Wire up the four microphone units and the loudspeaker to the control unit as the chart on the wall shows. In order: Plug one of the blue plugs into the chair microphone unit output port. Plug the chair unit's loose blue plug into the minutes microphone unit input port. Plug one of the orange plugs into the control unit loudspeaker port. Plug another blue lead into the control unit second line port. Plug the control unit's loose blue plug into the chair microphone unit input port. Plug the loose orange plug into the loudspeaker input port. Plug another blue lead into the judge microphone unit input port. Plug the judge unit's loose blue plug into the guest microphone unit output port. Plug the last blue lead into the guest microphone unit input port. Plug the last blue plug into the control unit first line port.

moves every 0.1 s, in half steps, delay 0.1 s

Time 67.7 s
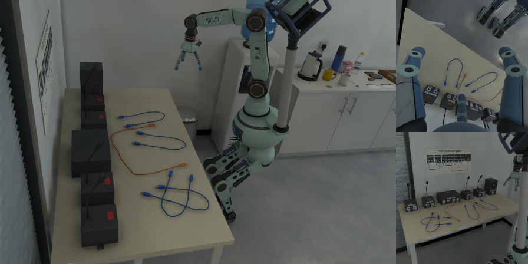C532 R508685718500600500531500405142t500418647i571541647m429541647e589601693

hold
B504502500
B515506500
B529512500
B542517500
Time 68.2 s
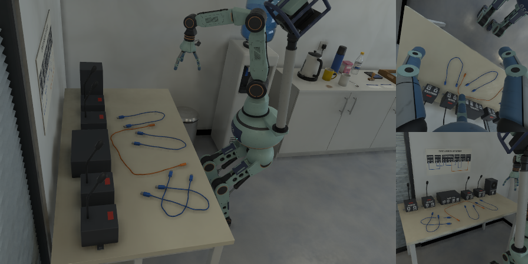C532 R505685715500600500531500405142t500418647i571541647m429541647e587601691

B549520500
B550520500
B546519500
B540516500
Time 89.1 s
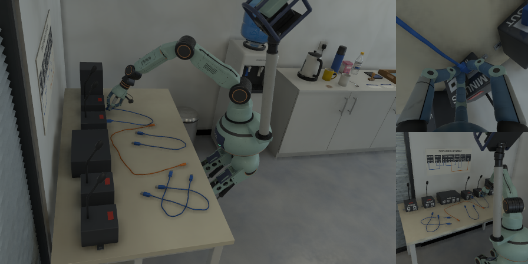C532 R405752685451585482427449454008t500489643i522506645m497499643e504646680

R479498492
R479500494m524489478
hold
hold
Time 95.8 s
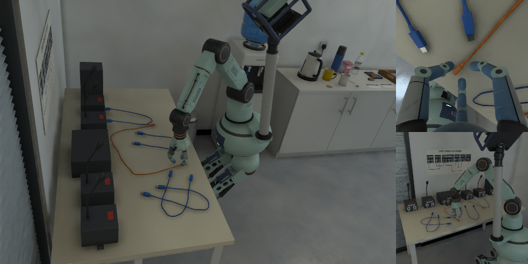C532 R512754580511599506439502579036t500474647i522513647m477513647e538626624

R514524519491496513500t500507497i491495496m509495496
R513526515493498510500t500503499i496498499m504498499
R506524507497500505500t500507498i491495497m509495497
R503520503t500497502i503502502m497502502
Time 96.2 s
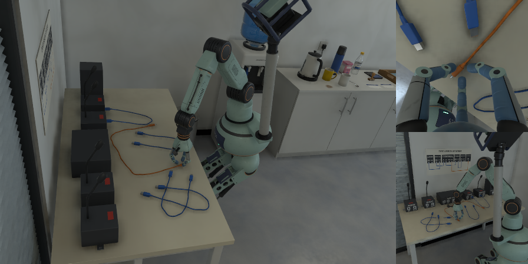C532 R515758583504600502437501578025t500479645i517510645m483510645e539624625

R501512502t500502500i497498499m504498499
R500506500t500497501i505503502m495503502
Rt500498501
Rt500502501i499499502m501499502
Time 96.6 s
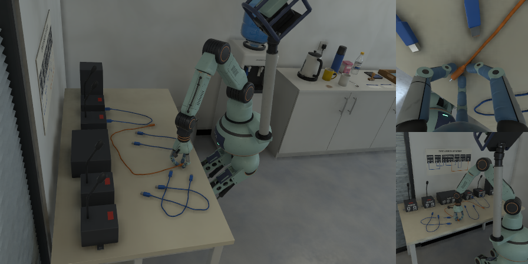C532 R515761583504600502437501578023t500479645i516510645m483510645e538626624

Ri499499502m503498501
Rt500504500i498499501
Rt500505500i497498500m505497499
Ri497498500m505497499
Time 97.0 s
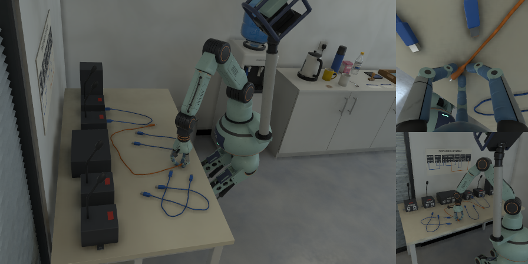C532 R515760583503600502437501578020t500482646i515509646m485509647e538625624

Rt500504501i497498501m505497500
Rt500499500i497498501m499500500
R501506502t500504498i497497498m504497498
Rt500511495i489493494m512492493
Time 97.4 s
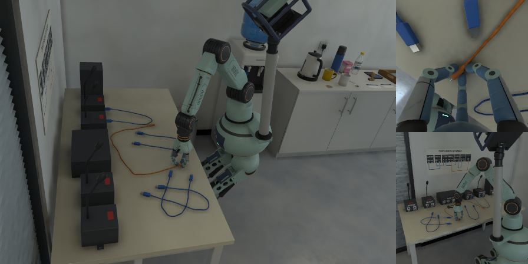C532 R515760583503600502437501578016t500484647i514508647m487508647e538625624

Rt500517492i483490489m519489488
Rt500517492i483489489m519488488
R501504502i487490491
R501502502m513489491
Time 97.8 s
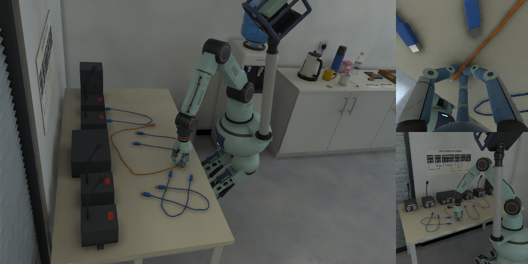C532 R515760583503600502437501578006t500485646i507506644m495507644e538625624

R501500502
R501496502
R500490500t500514494i490493494m510491493
R500482500t500511495i493494496m507492495
R500478500
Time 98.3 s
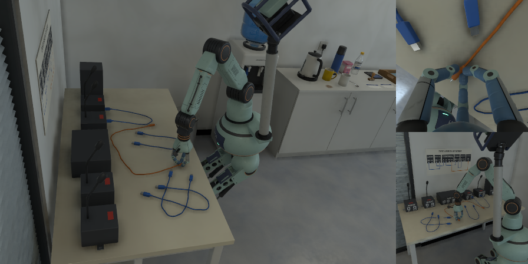C532 R515759583504600502437501578006t500486647i507506644m495507644e539625625

R500474500
R500478500
R500486500
R499492498
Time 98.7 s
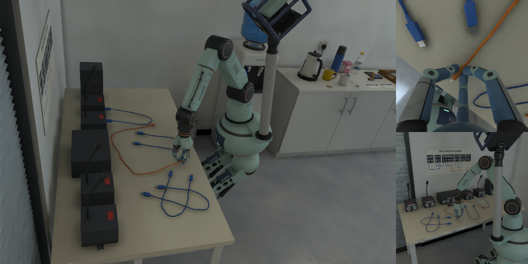C532 R515754583504600502437501578006t500485647i507506644m494507644e540622627

hold
R500500500
hold
R496498501500498500500
R481490506500490500500
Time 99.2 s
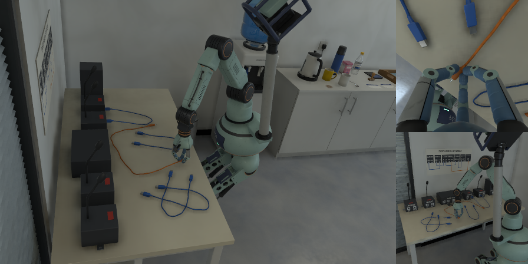C532 R515753583504600502437501578006t500485647i507506644m494507644e541622627

R463480509500478500500
R451480512500462500500
R448486513500448500500
R448492513500442500500t500513493i490492493m510491493
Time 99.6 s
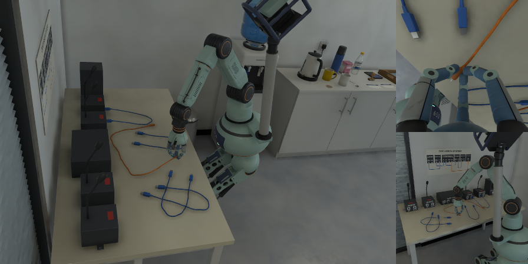C532 R508750585503600502425501566006t500485647i507506644m494507644e539621630

R448494513499440502500t500515493i489491492m511490492
R450494513499442502500t500516492i487491491m513489490
R450496515501442502500
R448498515500440500500
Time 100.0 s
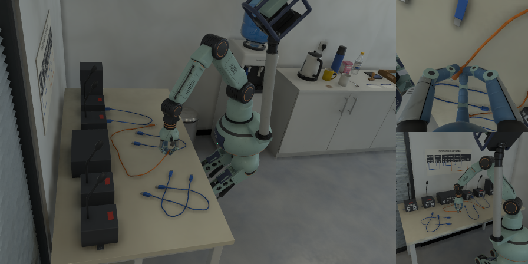C532 R495748588501600503402501521006t500486647i507506644m495507644e536623631

R450500515500442500500
R449500517501442502500
R451500516501442502500
R451502516500442500500
